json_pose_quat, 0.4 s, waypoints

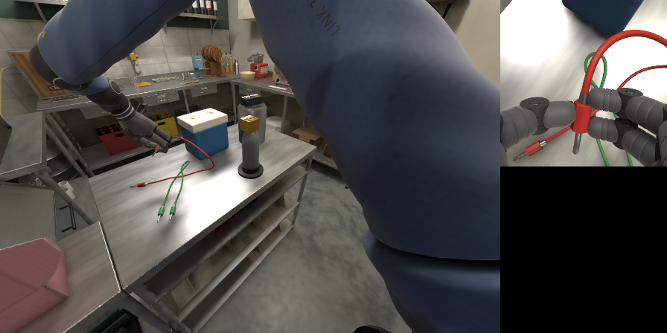R 787 225 996, 36 -20 -91, -43 -90 3, 9, tips 0 -18 158, 15 13 161, -15 14 160. Base. Camera 141 -17 1342, 78 -16 -60, -20 -98 0
{"arm": {"position": [0.787, 0.225, 0.996], "rotation": [0.062, 0.954, -0.212, 0.205], "gripper": 0.009, "thumb": [0.000, -0.018, 0.158], "index": [0.015, 0.013, 0.161], "middle": [-0.015, 0.014, 0.160]}, "base": [0.000, 0.000, 0.000]}

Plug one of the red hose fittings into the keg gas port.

{"arm": {"position": [0.860, 0.159, 1.059], "rotation": [0.021, 0.944, 0.001, 0.330], "gripper": 0.000, "thumb": [0.000, 0.000, 0.147], "index": [0.015, -0.004, 0.151], "middle": [-0.015, -0.003, 0.150]}}
